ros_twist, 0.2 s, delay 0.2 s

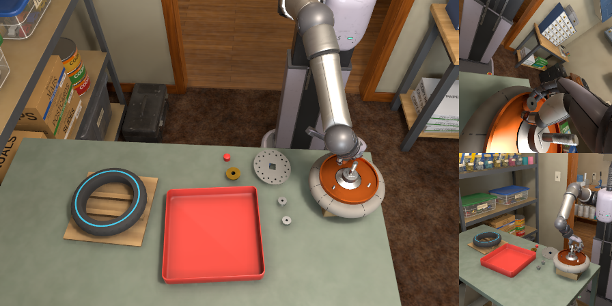R 514 -12 119, 0 0 -100, -65 76 -1, 28, tips 13 19 104, 20 59 105, 6 60 105, -9 34 54. Base. Camera 1129 -301 984, -58 -3 -81, -5 100 0

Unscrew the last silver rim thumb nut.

twist: {linear: {x: -0.004, y: 0.002, z: 0.002}, angular: {x: 0.00, y: 0.04, z: -2.07}}
gripper: {position: 0.028}
thumb: {thumb_x: 0.000, thumb_y: 0.000, thumb_z: 0.000}
index: {index_x: 0.000, index_y: 0.000, index_z: 0.000}
middle: {middle_x: 0.000, middle_y: 0.000, middle_z: 0.000}
ring: {ring_x: 0.000, ring_y: 0.000, ring_z: 0.000}
cmd_vel: {linear: {x: 0.000, y: 0.000}, angular: {z: 0.00}}
